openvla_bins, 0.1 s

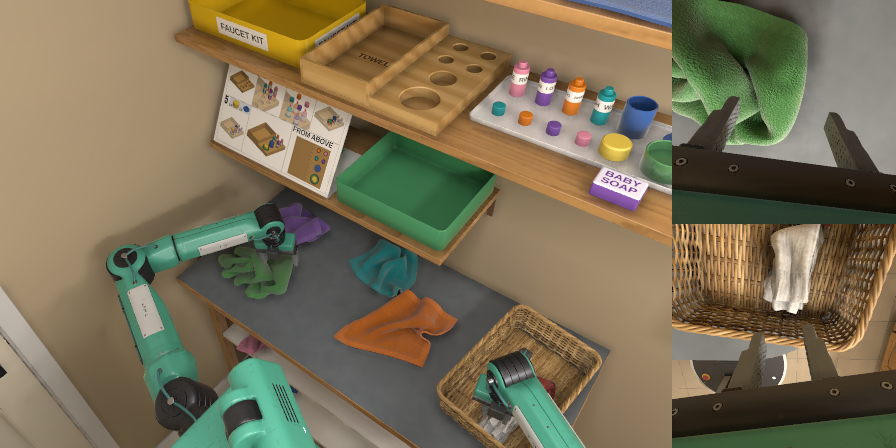R 360 429 1272, 7 65 76, 89 31 -34, 37. L -166 109 1684, 7 57 82, 99 7 -13, 84. Base. Camera 1362, -4 -70 -71

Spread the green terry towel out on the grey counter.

128 128 128 128 128 128 85 128 130 134 125 130 133 196 128 128 128
